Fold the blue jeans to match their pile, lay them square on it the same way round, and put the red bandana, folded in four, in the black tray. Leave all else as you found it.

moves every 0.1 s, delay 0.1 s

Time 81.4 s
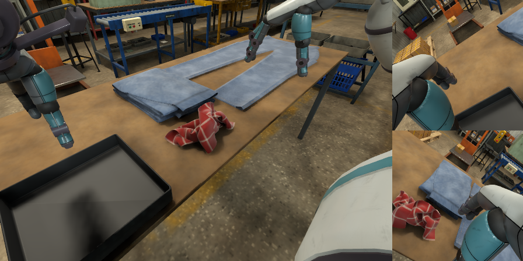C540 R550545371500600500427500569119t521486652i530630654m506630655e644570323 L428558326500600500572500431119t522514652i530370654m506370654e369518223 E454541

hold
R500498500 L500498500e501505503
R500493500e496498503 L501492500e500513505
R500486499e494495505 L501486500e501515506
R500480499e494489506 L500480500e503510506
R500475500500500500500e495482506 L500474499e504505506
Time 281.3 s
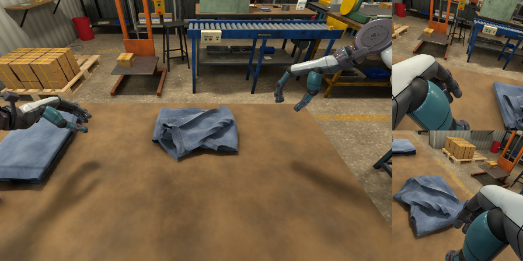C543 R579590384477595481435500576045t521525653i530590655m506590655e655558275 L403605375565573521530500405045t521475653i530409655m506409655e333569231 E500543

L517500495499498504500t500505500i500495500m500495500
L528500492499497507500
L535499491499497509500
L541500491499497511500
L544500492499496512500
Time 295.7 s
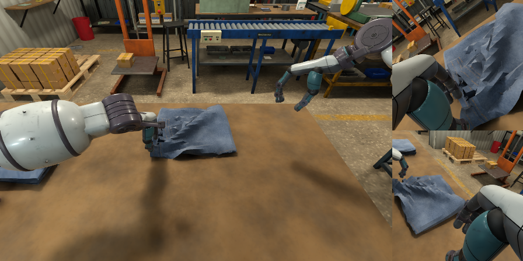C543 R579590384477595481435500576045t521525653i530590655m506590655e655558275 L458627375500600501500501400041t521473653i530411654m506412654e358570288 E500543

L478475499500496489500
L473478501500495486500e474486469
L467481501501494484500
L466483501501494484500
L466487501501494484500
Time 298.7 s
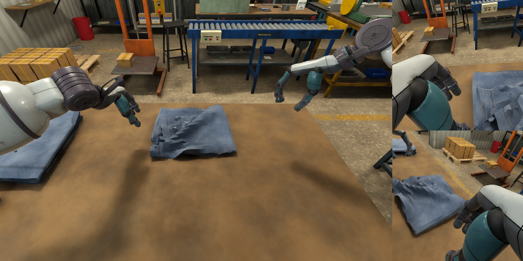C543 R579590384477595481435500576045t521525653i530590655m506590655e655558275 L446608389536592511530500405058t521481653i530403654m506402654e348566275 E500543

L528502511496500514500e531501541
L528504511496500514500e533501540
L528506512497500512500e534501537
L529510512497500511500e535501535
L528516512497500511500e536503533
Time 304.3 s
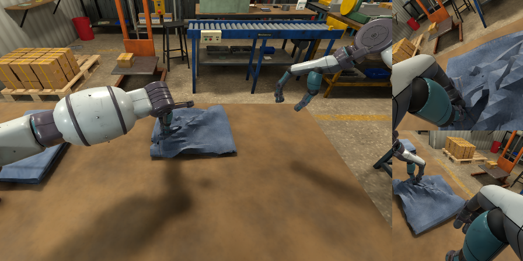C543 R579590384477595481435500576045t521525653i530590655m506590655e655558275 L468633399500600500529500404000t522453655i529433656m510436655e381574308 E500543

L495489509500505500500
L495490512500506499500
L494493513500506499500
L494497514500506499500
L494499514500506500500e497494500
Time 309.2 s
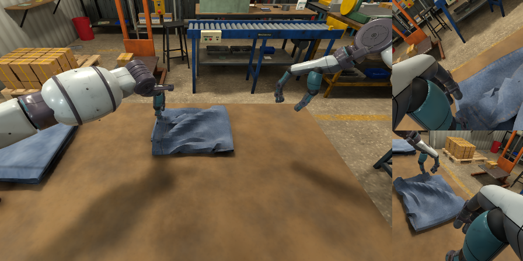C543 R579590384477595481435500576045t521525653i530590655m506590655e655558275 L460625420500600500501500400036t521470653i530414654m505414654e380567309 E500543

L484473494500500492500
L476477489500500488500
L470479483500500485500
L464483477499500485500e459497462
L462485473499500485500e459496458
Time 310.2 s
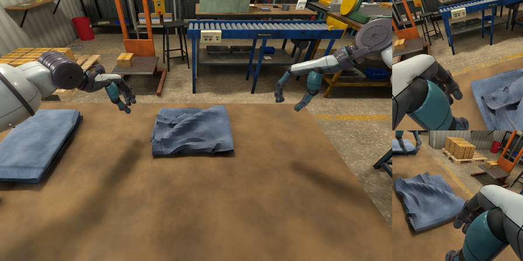C543 R579590384477595481435500576045t521525653i530590655m506590655e655558275 L433605401541591501500501400036t521470653i530414654m505414654e349562279 E500543

L473494475499500488500
L479496479499500490500
L485498485500500492500
L492500492
L497500497
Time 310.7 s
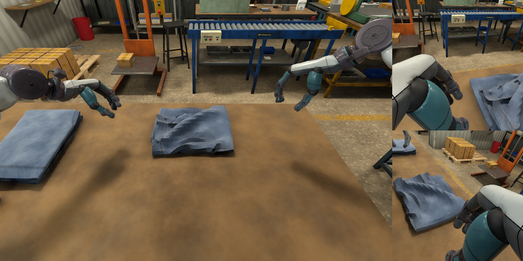C543 R579590384477595481435500576045t521525653i530590655m506590655e655558276 L423602391556583502501501400036t521470653i530414654m505414654e340561263 E500543

hold
hold
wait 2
B499503498
B499506496
B498510493
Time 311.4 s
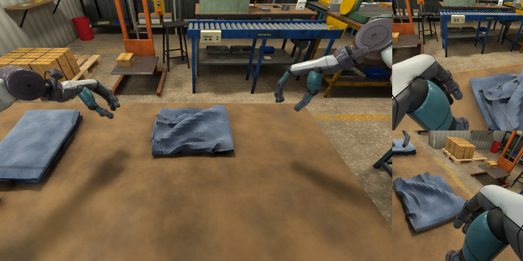C543 R579590384477595481435500576045t521525653i530590655m506590655e655558276 L423602390556583501500501400036t521470653i530414654m505414654e339560261 E500543

B497513491
B496517489
B495520487
B495522485
B495525483
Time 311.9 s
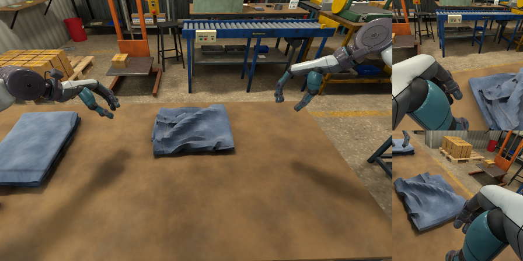C543 R579590384477595481435500576045t521525653i530590655m506590655e656558277 L423602391556583501500501400036t521470653i530414654m505414654e340560261 E500543

B494528482
B493531480
B493533478
B493535476
B492536475
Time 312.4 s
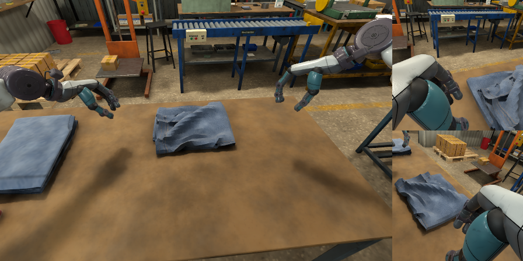C543 R579590384477595481435500576045t521525653i530590655m506590655e656558277 L423602391556583501500501400036t521470653i530414654m505414654e340560260 E500543

B492538474
B492540474
B491541473
B491541472
B491542471
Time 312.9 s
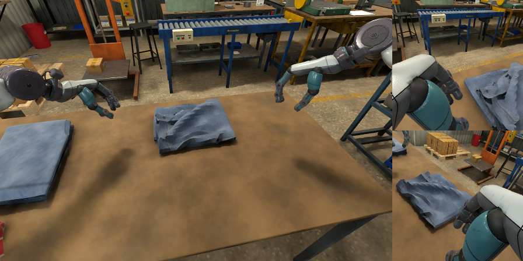C543 R579590384477595481435500576045t521525653i530590655m506590655e656558277 L423603391556583501500501400036t521470653i530414654m505414654e341560260 E500543

B491543471
B491543472
B491542472
B492542472
B492541472
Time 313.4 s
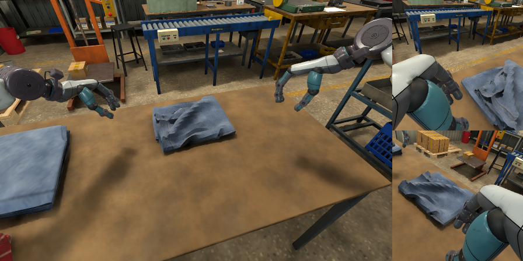C543 R579590384477595481435500576045t521525653i530590655m506590655e657558278 L423603391556583501500501400036t521470653i530414654m505414654e341560260 E500543

B492540473
B491538475
B492537476
B492535477
B493533477
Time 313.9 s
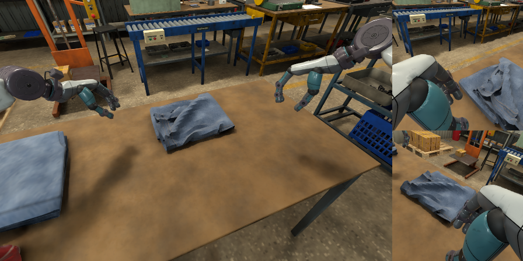C543 R579590384477595481435500576045t521525653i530590655m506590655e656558277 L423602391556583501500501400036t521470653i530414654m505414654e341560261 E500543

B493530479
B494528481
B495525483
B495523485
B496520487
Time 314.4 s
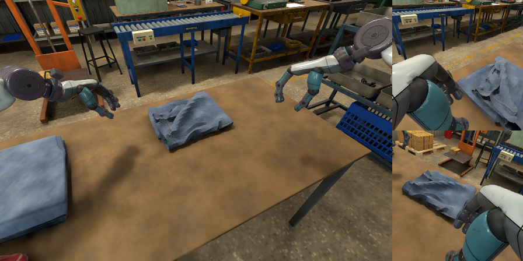C543 R579590384477595481435500576045t521525653i530590655m506590655e656558277 L423602391556583501500501400036t521470653i530414654m505414654e340560261 E500543

B496517489
B497513491
B498509493
B499506496
hold
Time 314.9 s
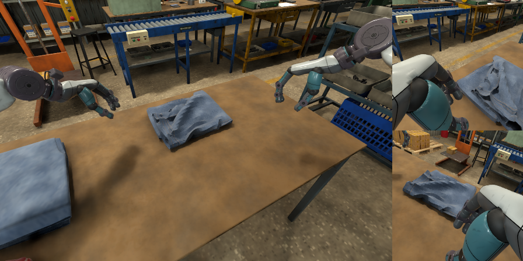C543 R579590384477595481435500576045t521525653i530590655m506590655e656558276 L423602391556583501500501400036t521470653i530414654m505414654e340560261 E500543

hold
hold
hold
E506500
E527498
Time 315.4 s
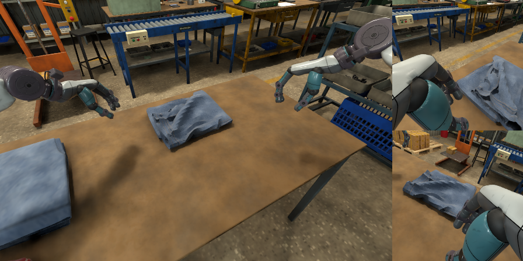C543 R579590384477595481435500576045t521525653i530590655m506590655e655558275 L423602391556583501500501400036t521470653i530414654m505414654e339560261 E500543

E556496
E582494
E589494
E572495
hold
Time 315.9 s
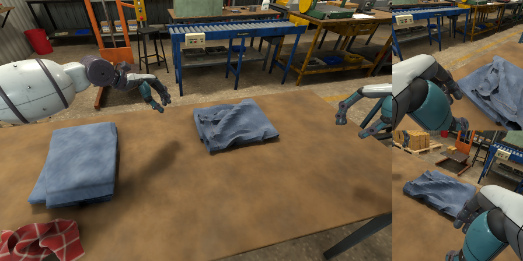C541 R622590352472595489461500592045t521525653i530590655m506590655e661559225 L476603406554583484470501405036t521470653i530414654m505414654e357561309 E518542

hold
hold
hold
hold
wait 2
R491501501501503500500t500496500i500504500m500504500 L501500502501502500500t500504500i500496500m500496500
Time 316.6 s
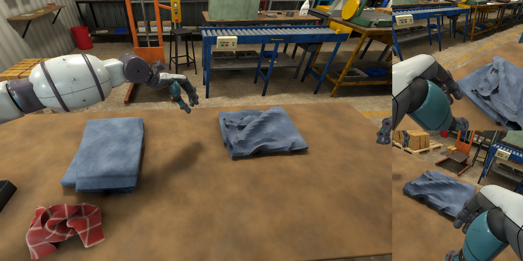C541 R635590338471595492471500596045t521525653i530590655m506590655e660559208 L495603408552583478460501409036t521470653i530414654m505414654e366561324 E524541

R480501503501506501500t500493500i500507500m500507500 L503500505501504500500t500508500i500492500m500493500
R468502505502509501500t500490500i500510500m500510500 L505501507502506500500t500511500i500490500m500490500
R461503507502511501500t500489500i500511500m500511500 L506501510503508501500t500511500i500489500m500489500
R455505508503513501500t500491500i500509500m500509500 L508502511504510501500t500511500i500489500m500489500
R453505510503515501500t500494500e500500500 L509501512504510501500t500510500i500490500m500490500
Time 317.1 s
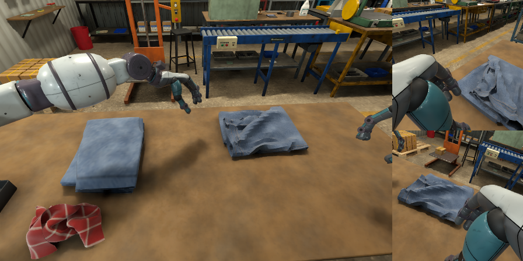C541 R621591341469595498485497599067t521514653i530602655m506602655e660560206 L497603411549584476451504413059t521482653i530402654m505402654e369563327 E524541

R453506510504516502500 L509503512504510501500i500494500
R453505511504515502500 L510502511504510501500
R455507512504515502500 L511504511504510501500
R457507513503515501500 L511503511504510501500
R459508514504515501500 L511504510504511500500
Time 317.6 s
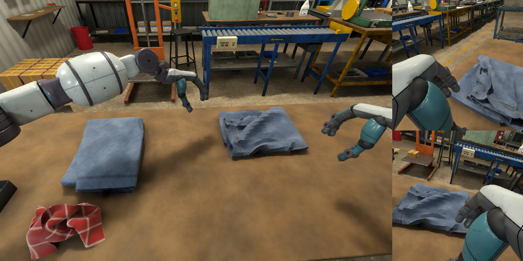C541 R598594347468594512512492599075t521510653i530606655m506606655e659562210 L502605417543586474436509424075t521490653i530395654m505394654e378567333 E524541

R460507514504516500500e492514527 L511504510504511499500
R461508515505516500500e490515531 L511505509505511498500
R461508516505516499500e486520537 L512504509505511498500
R462510516505516499500e482525540 L512506509505511498500
R463509517505516499500e478526543 L514505509505511498500
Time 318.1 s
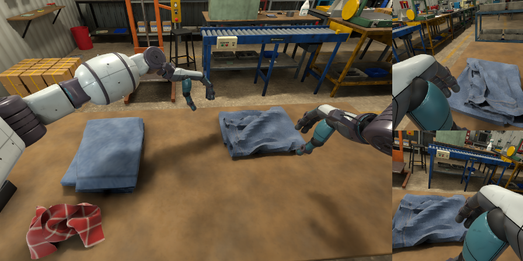C541 R578598355473592527538485591075t521510653i530606655m506606655e655570224 L507607421539588472422515439075t521490653i530394654m505394654e388572338 E524541

R464510518505516499500e475526545 L514506509505512498500
R464512519504516498500e470526548 L514506509505512498500
R465512519504516498500e467525548 L514507509504511498500
R467512520504516498500e464523547 L514507509504511498500
R468514521504516498500e461523546 L514509508505511498500
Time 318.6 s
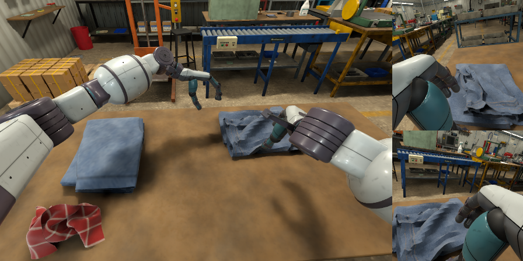C541 R561603365483590540561478576075t521510653i530606655m506606655e642583246 L514610426537589472412523457075t521490653i530394654m505394654e402576343 E524541

R469514522505516498500e458521545 L515508507505511498500
R471513521504516498500e458518541 L515509506504511498500
R475513520504515498500e460515536 L514508506504510498500
R481510517503512499500 L511505505504508499500
R487510512502508499500 L508505503503506500500
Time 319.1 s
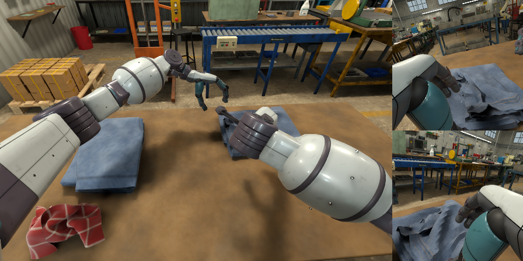C541 R547609376496586550579471555075t521510653i530606655m506606655e622593267 L521615429535589472407529477075t521490653i530394654m505394654e417578347 E524541

R493504507501505499500 L505502502
R498502502
L500500500500500500500
hold
hold
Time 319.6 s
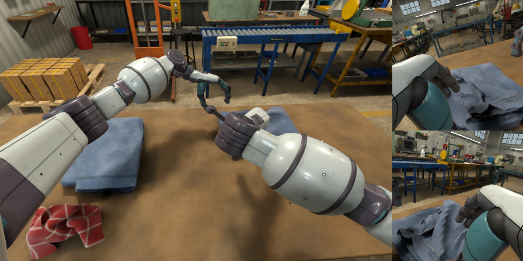C541 R545611378500586551582470550075t521510653i530606655m506606655e615595272 L523615430534590472406530481075t521490653i530394654m505394654e423578348 E524541

Re504492502
Re508480506
Re511471508
Re510469509
Re509468509
